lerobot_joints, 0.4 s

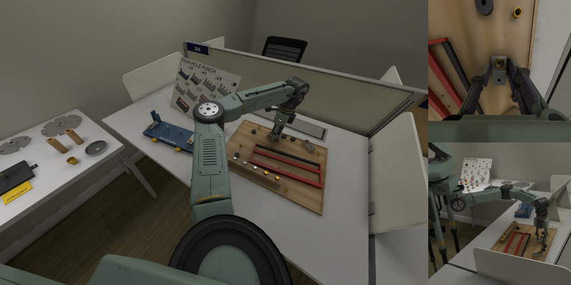R joints -22 94 88 79 -93 -93 57, 798 -178 35, 0 0 -100, 91 -41 0, 36. Torso joints 566. Base. Head 12 48. Camera 233 16 544, 65 14 -74, 21 -98 0
{"j1.pos": -22.2, "j2.pos": 93.7, "j3.pos": 87.6, "j4.pos": 78.8, "j5.pos": -93.3, "j6.pos": -93.3, "j7.pos": 57.4, "grip.pos": 30, "t1.pos": 566.2, "forward.pos": 0.0, "left.pos": 0.0, "turn_left.pos": 0.0, "pan.pos": 11.9, "tilt.pos": 48.0}

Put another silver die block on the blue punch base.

{"j1.pos": -22.3, "j2.pos": 93.7, "j3.pos": 87.8, "j4.pos": 79.0, "j5.pos": -93.3, "j6.pos": -92.9, "j7.pos": 57.3, "grip.pos": 14, "t1.pos": 565.9, "forward.pos": 0.0, "left.pos": 0.2, "turn_left.pos": 0.0, "pan.pos": 11.9, "tilt.pos": 48.0}
